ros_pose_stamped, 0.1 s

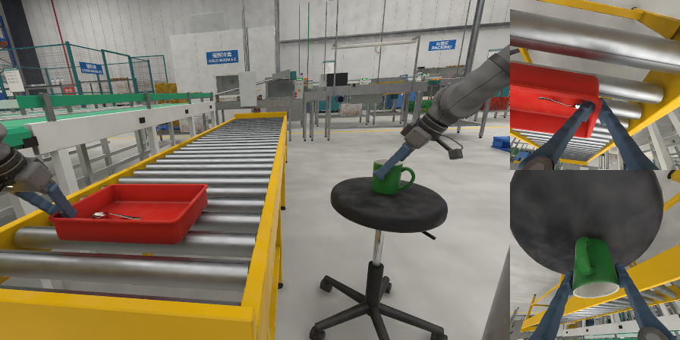R 579 -309 55, 49 29 -82, -50 87 0, 80. L 581 579 48, 47 -18 -87, 36 93 0, 3. Camera -43 245 304, 93 -20 -30, -23 -97 -5
right_pose: {position: {x: 0.5789, y: -0.3085, z: 0.0551}, orientation: {x: -0.248, y: 0.922, z: 0.078, w: 0.288}}
right_gripper: {position: 0.0796}
left_pose: {position: {x: 0.5811, y: 0.5792, z: 0.0484}, orientation: {x: 0.177, y: 0.950, z: -0.047, w: 0.254}}
left_gripper: {position: 0.0028}

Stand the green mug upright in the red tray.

right_pose: {position: {x: 0.5794, y: -0.3080, z: 0.0785}, orientation: {x: -0.248, y: 0.921, z: 0.077, w: 0.289}}
right_gripper: {position: 0.0703}
left_pose: {position: {x: 0.5809, y: 0.5793, z: 0.0486}, orientation: {x: 0.177, y: 0.950, z: -0.047, w: 0.254}}
left_gripper: {position: 0.0000}
